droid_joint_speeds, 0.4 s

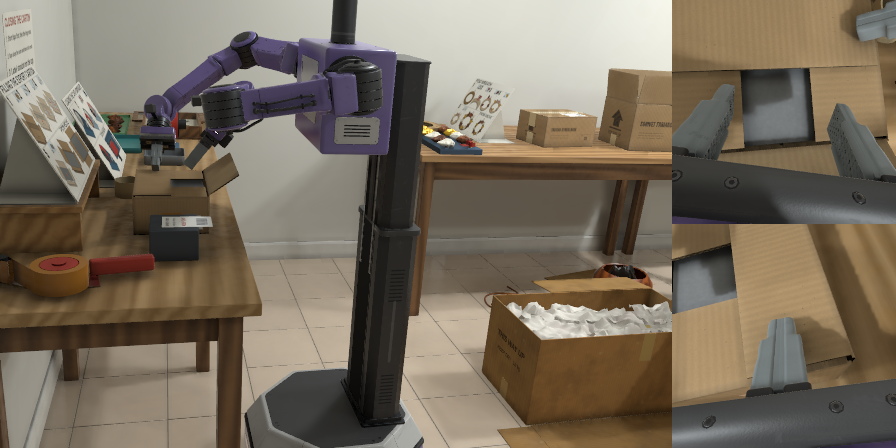R joints 103 63 46 94 148 55 -117, 502 -225 123, 7 79 -60, 100 -9 0, 0. L joints 81 5 83 112 7 109 61, 404 -114 167, 58 -14 -80, -23 -97 1, 82. Torso joints 795. Base. Camera 485 1671 589, -25 -92 -31, -97 24 6

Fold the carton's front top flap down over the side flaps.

[0.00, 0.00, 0.00, 0.00, 0.00, 0.00, 0.00, 1.00, 0.01, 0.15, 0.15, 0.34, 0.28, -0.45, -0.50, 0.20, 0.000, 0.000, 0.000, 0.000]
